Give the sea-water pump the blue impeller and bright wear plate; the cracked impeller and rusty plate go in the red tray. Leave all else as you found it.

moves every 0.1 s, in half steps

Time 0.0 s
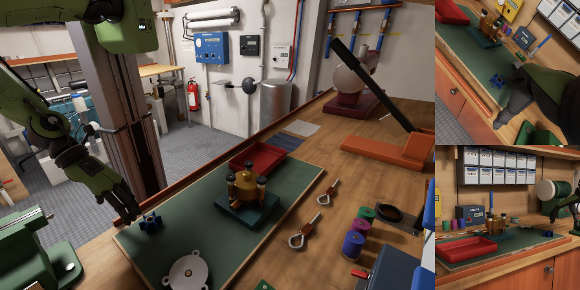C529 R436592345500600500592500460096t515488623i521606624m504606625r487607622e371487368

hold
hold
Ri501500500r500489501
Ri502500500m501500500r500458494
Rm502500500r502437467
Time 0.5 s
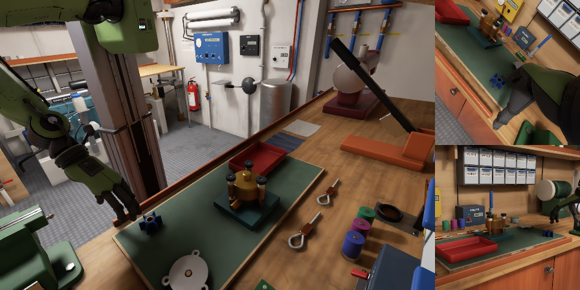C529 R436592345500600500592500460096t515488623i523605624m505606625r487574619e371487368

Rm502500500r503452448
Ri501500500r502481459
Rr501497481
Rr500499493
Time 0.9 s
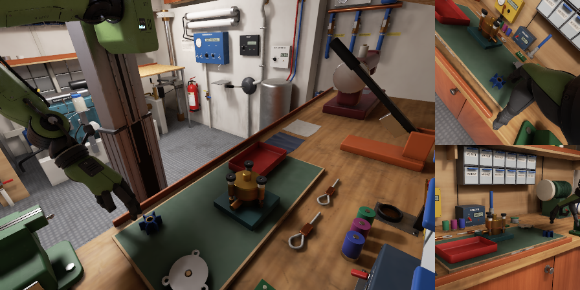C529 R436592345500600500592500460096t515488623i524605624m506606625r490540570e371487368

Rt500501500i500499500m500499500r500500495
R508492487491498503500t500509501i500488501m500491500
R520478467477496506500t500511501i500485501m500488500
R529468452469500503500t500514501i500487500m500488500
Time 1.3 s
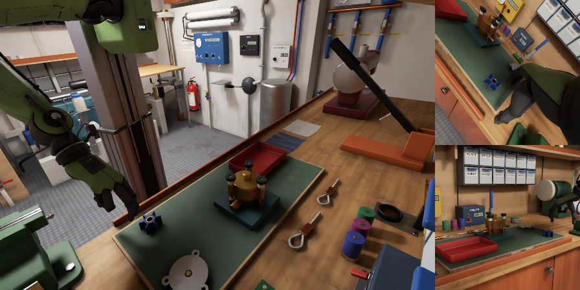C529 R439589340498599490592498462081t515498624i524592625m506596625r490540566e372486367

R529466448470510497500t500512500i500489500m500488500
R525466450471518491500t500512500i500488500m500488500
R523468451474522487500t500513500i500488500m500488500
R522470455478526486500t500512500i500488500m500488500
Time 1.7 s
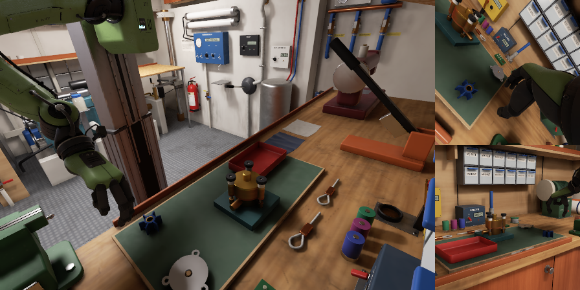C529 R444582329502596471586484451050t515514625i524577625m506581625r490540566e368491370

R524472457480526486500t500510500i500490500m500488500
R529474464482526487500t500509500i500495500m500490500
R531476471486528487500t500502500i500497500m500495500
R534478478490528488500t500503500m500497500
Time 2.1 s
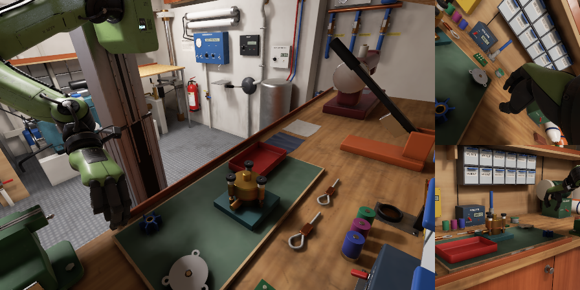C529 R449577322503592460572470438032t515522625i524569625m506570625r490540566e365506375

R538480482494526491500t500503499i500497499m500498499
R544484491497526491500t501515496i499492498m500492497r500500498
R549484496501524492500t500504499i500498499m500498499r500500499
R556482506503522492500t501510498i500496499m500496499r500500498
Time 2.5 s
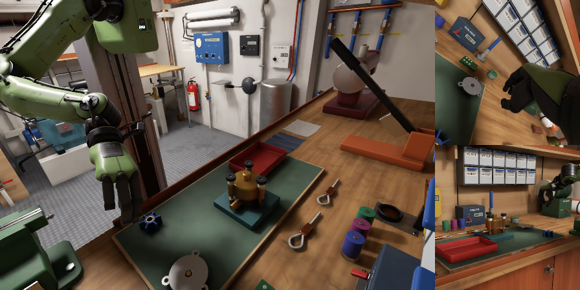C529 R458574320501591459558466426018t516531622i523564624m506565624r490540565e372524382

R559482512507520495500t499494502i501505501m500504502r500500501
R565482522511518496500
R568480528513514496500
R573476535515510497500
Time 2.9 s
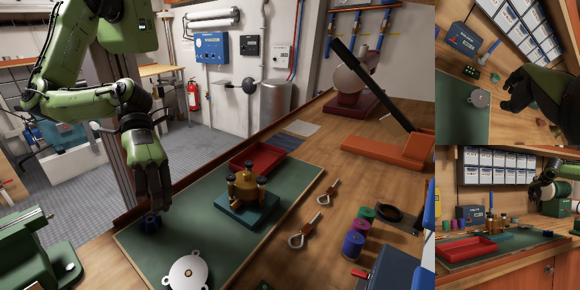C529 R472570326499594467548471417027t515526624i524568625m506568625r490540566e388537387

R578474542517506497500
R581472549518502499500
R584466553520500500500
R583462557520498500500
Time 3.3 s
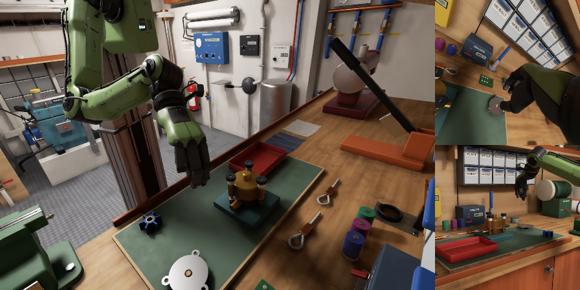C529 R489564336500598480546482413027t515526624i524568625m506568625r490540566e409544392

R581458559520494500500
R578454562518490501500
R576448564518488501500
R572448565516486501500
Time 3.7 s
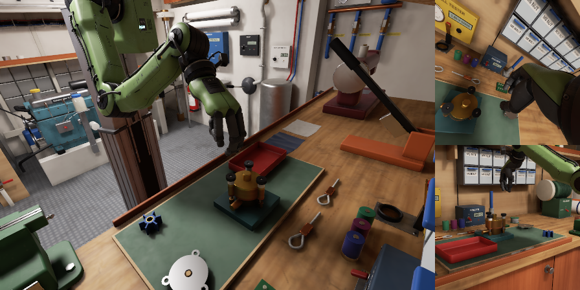C529 R505554350500600494552494415027t515526624i524568625m506568625r490540566e429543397

R566448566516486501500
R546460551512488502500
R522480524
hold
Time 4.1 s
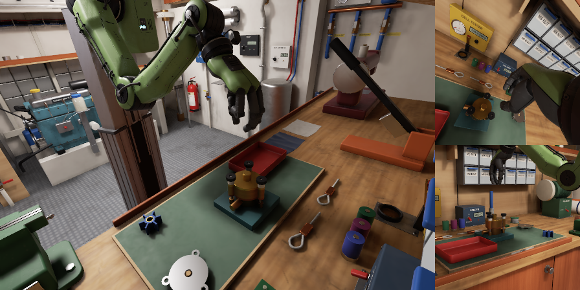C529 R513547358499600500558500419027t515526624i524568625m506568625r490540566e442539401

hold
hold
B500500496
B500500488
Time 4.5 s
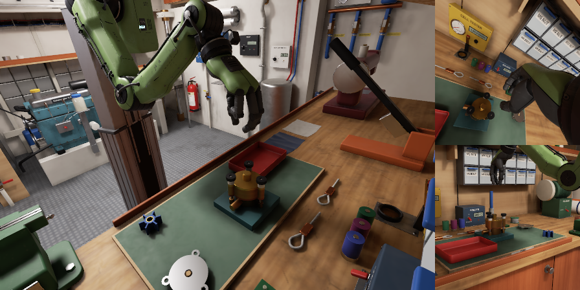C529 R512547358500600500557500418027t515526624i524568625m506568625r490540566e441540401

B500500483
B500500487
hold
hold
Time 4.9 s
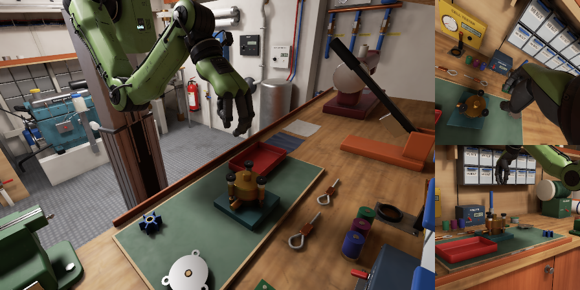C529 R508547354500600500555500416027t515526624i524568625m506568625r490540566e438540399

hold
R502502502
R498512500e500512500
R498528500e500528500
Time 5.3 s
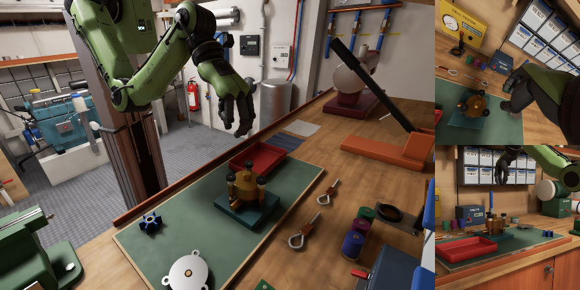C529 R508549355500600500555500416027t515526624i524568625m506568625r490540566e438540400

R500544500e500542500
R502552500e498548502
R502554500e498548502
R500548500e498546502
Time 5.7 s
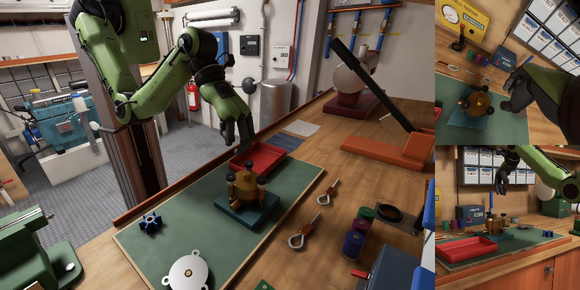C529 R508560354500600500555500417027t515526624i524568625m506568625r490540566e438550400

R498544500e498544500
R498542500e500542500
R500542500e500542500
R500538500e502540498
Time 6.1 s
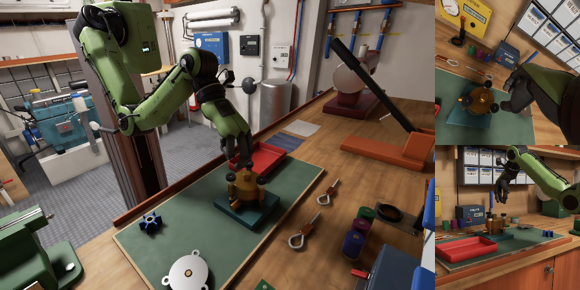C529 R508569354500600500555500416027t515526624i524568625m506568625r490540566e438559400

R500528500e505538497
hold
hold
hold
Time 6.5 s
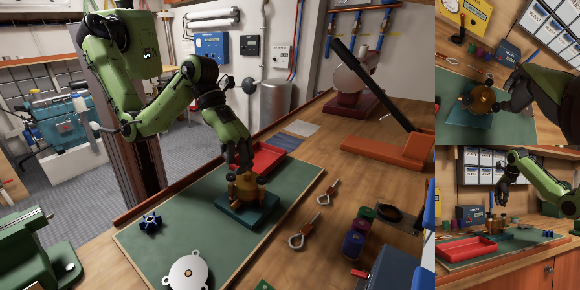C529 R508571354500600500555500416027t515526624i524568625m506568625r490540566e438564399

R500502502
hold
E502500
E519501
E548503
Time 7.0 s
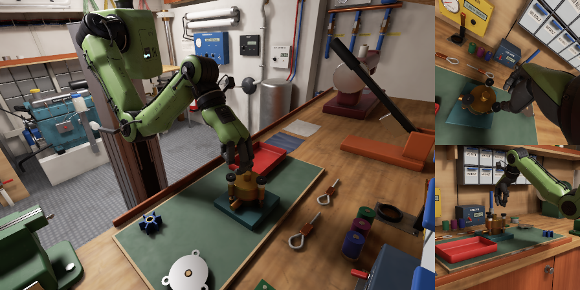C529 R508572354500600500555500416027t515526624i524568625m506568625r490540566e438564399

E581506
E604507
E609507
E592506
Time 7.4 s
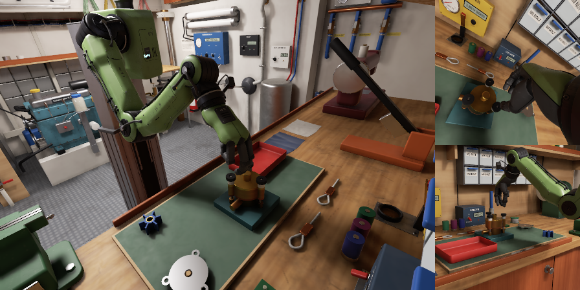C529 R508572354500600500555500416027t515526624i524568625m506568625r490540566e438564399

E560504
hold
hold
hold
